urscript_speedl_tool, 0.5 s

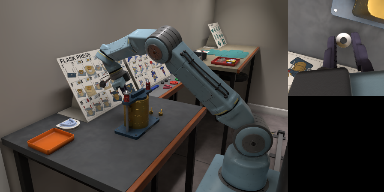R -71 377 1022, 43 90 -4, -9 -1 -100, 24. Camera 483, 0 35 94, 100 0 0

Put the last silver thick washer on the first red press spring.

speedl(in_tool([0.150, -0.003, -0.135, 0.62, 0.01, -1.26]), a=5)
rq_move(255)
